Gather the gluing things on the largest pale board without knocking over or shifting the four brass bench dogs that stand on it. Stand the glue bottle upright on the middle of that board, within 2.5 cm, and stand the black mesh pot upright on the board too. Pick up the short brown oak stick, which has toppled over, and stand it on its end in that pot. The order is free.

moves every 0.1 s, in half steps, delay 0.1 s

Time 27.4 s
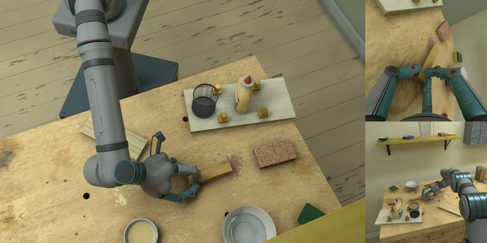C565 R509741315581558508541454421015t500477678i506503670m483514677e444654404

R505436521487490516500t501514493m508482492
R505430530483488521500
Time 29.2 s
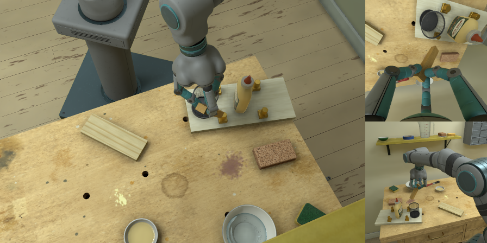C565 R516693353519594471596476486016t500477678i506503670m480512678e441619461

R510468549477486524500
R511470551477486524500
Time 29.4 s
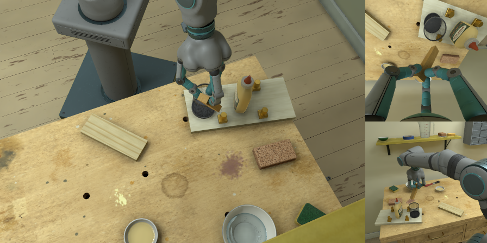C565 R516690359512592464599485493016t500477678i506503670m480512678e438619465

R511476551479486524500
R510482549481486521500
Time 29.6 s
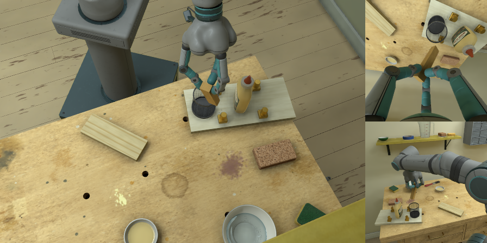C565 R517687364506590456600494500016t500477678i506503670m480512678e435618469

R510490547483486521500
R507500544484490518500
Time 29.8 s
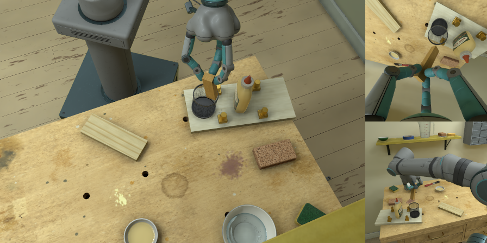C565 R518685369501587450600502505016t500477678i506503670m480512678e432619471

R507512537487492516500
R504524526492494510500
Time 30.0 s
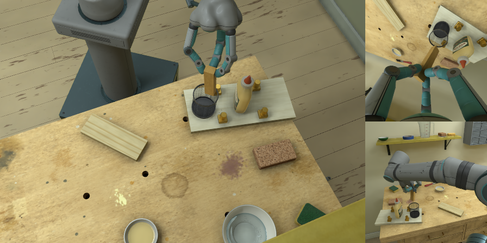C565 R519686373498584445599508508016t500477678i506503670m480512678e431619471

R501532514495496505500
R501520504t501514493m509483492
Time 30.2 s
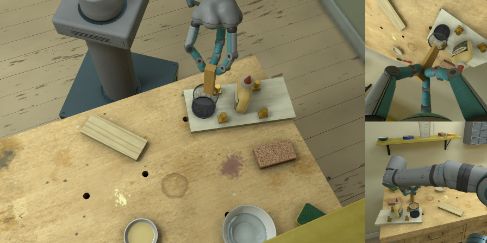C565 R519690375497582443599511509016t500477678i506503670m480512678e430620472

Rt501514493
Rt501514493
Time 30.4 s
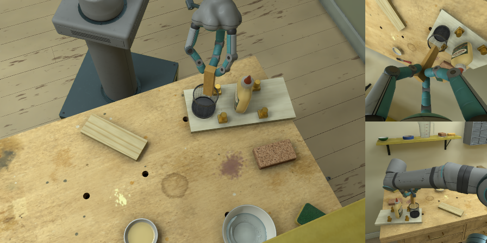C565 R519691375496582443599511510017t500477678i506503670m479512678e431620472

Rt501514493
R500502500t501514493m511483491
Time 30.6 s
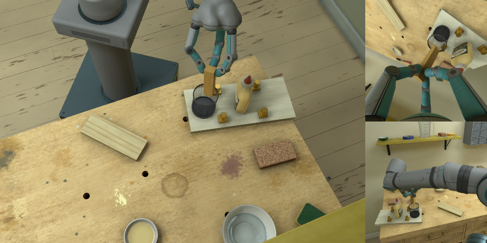C565 R519691375496582444599511510017t500477678i506503670m478511678e431620472

R500518502499500502500t501514493
R500536502498500507500t501514493
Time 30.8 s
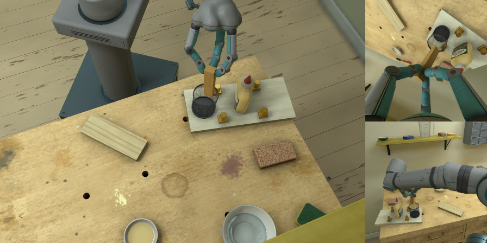C565 R519692375496582443599511509017t500477678i506503670m478511678e431620471

R502550500498500507500e515514494
R502558500497500505500
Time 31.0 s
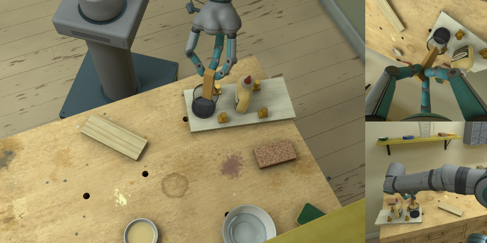C565 R519698375493582443599514509017t500477678i506503670m478511678e433621471

R500560500499500504500
R500556500
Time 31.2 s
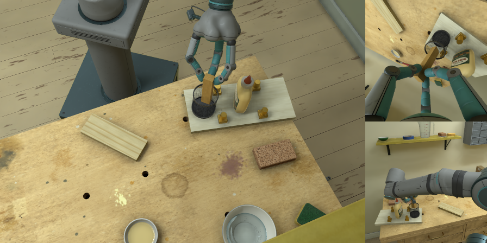C565 R519705375492581442598516509017t500477678i506503670m478511678e435623470

R500548500
R500540500498500500500
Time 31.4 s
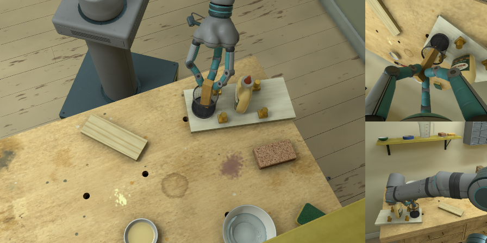C565 R520710375492581442598517509017t500477678i506503670m478511678e436623469

R498534500
R500528502
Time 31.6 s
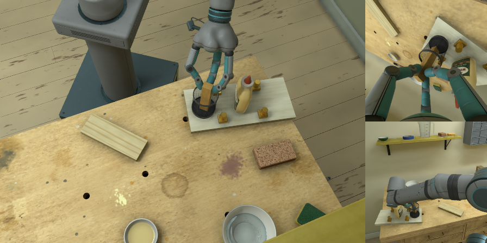C565 R519714375491581442598517509017t500477678i506503670m478511678e437624469

R500520500
R500514500
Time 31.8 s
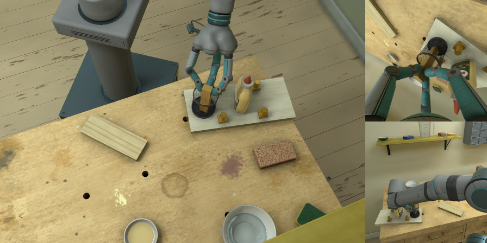C565 R519717375491581442598517509017t500477678i506503670m478511678e438624469

R500506500
hold
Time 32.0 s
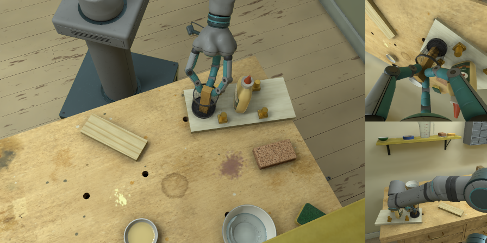C565 R519718375491581442598517509017t500477678i506503670m478511678e438625468

hold
hold
Rt501514493m512484491
R500502500
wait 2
Rt500495498i497498500m496502499
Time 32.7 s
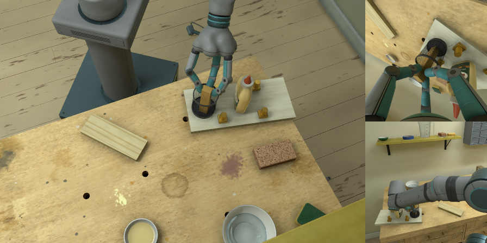C565 R520718375491581441598517509017t500477678i506503670m478511678e438625468

hold
Rt500494499i498499501
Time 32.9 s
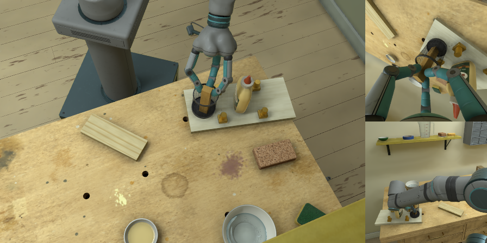C565 R519718375491581442598517509019t500473676i504502670m476512677e438625468

Rt500492500i500500502m496503499
Rt500493502i501501503m494504501
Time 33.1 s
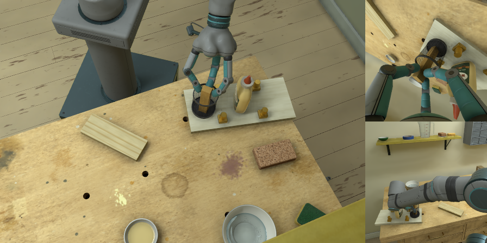C565 R519718375491581442598517509023t500469676i504502671m474514677e438625468

Rt500495502i502501503m494505502
Rt500498502i502502503m496503502
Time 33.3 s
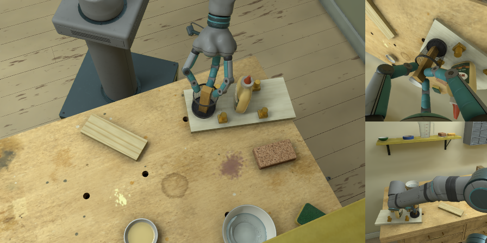C565 R519718375491581442598517509030t500465678i505502673m470516678e438625468

Ri503502503
Ri503502503
Ri503502503
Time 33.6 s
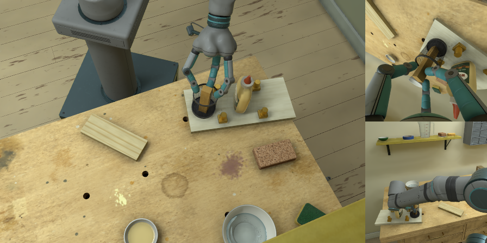C565 R520718375491581442598517509035t500464679i508505677m469518679e438625468

Ri503501502
Ri503501502
R500496500
R500478500i501501501
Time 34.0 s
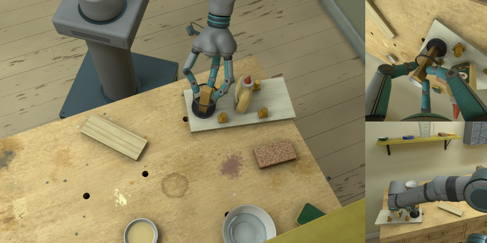C565 R519718375491581442598517509036t500464679i510506678m469518679e438625468

R499454502
R500432510
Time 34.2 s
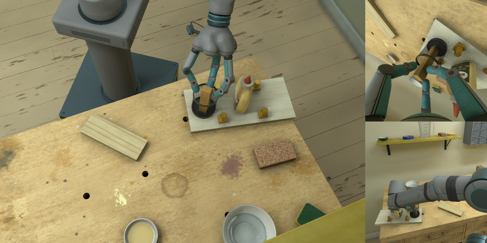C565 R520714375492581442598517509036t500464679i511506678m469518679e436624469

R502420516
R502420524
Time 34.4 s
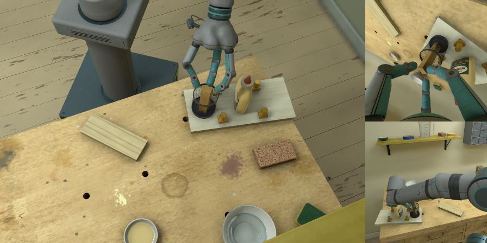C565 R520704377492581441598517509036t500464679i511506679m469518679e434622470

R501424531
R502434533
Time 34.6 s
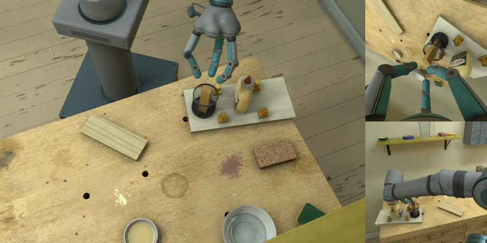C565 R520697380492581441598517509036t500464679i510506679m469518679e431621471

R502448533
R503460528
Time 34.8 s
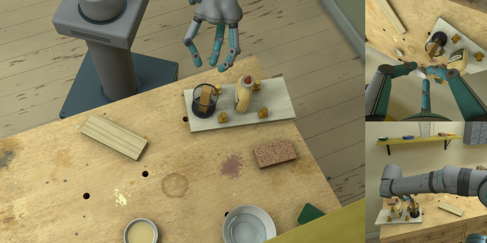C565 R520689384492581441598517509036t500464679i510506679m469518679e429620472

R504470524
R501486514
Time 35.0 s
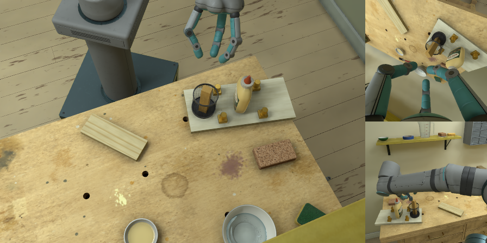C565 R520686386492581441598517509036t500464679i510506679m469518679e428619472

hold
hold
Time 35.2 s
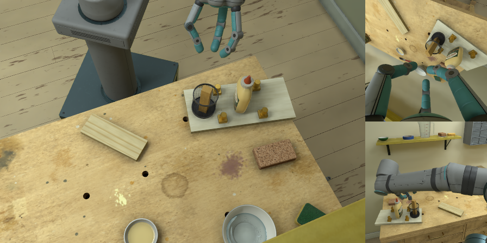C565 R520685388491581441598517509036t500464679i510506679m469518679e428619472

hold
Rt500494500i526515500m495503500
Rt500482500i531518500m485509500
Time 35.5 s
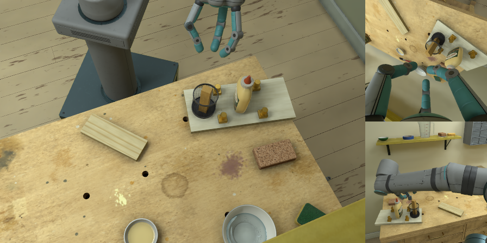C565 R520685388491581442598517509037t500464679i511506679m468518679e428619472

Rt500482500i529517500m485509500
Ri519511500
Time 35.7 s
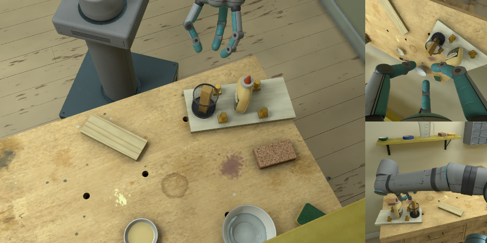C565 R520685388491581442598517509069t500452679i533519679m460523679e428619472

hold
hold
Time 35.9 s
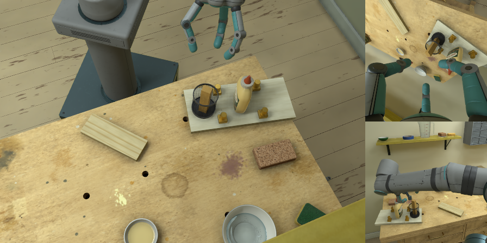C565 R520685388491581442598517509087t500445679i544526679m453527679e428619472

hold
hold
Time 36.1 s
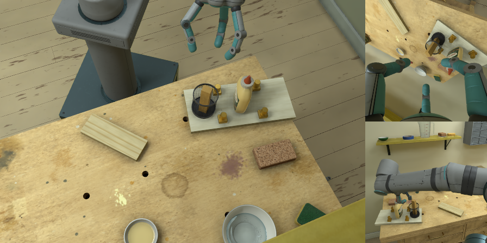C565 R520685388491581442598517509089t500445679i547527679m453527679e428619472

hold
hold
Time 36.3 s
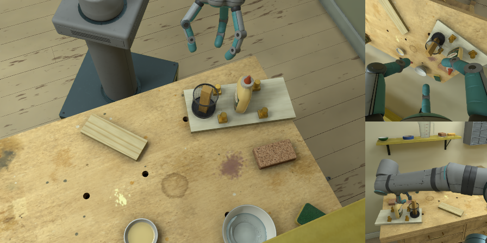C565 R520686388491581442598517509090t500445679i547527679m453527679e428619472

hold
hold
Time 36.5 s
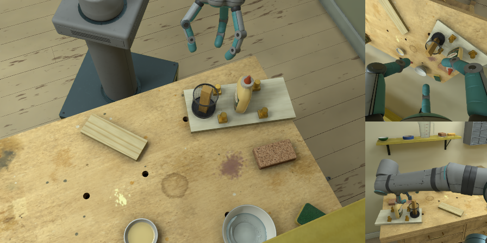C565 R520686388491581442598517509090t500445679i547527679m453527679e428619472

hold
hold
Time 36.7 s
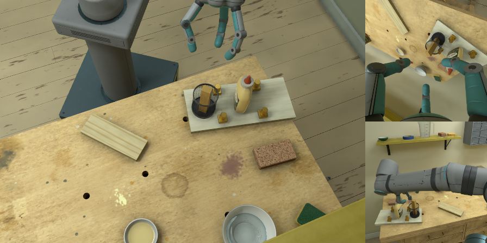C565 R520685388491581442598517509090t500445679i547527679m453527679e428619472

done
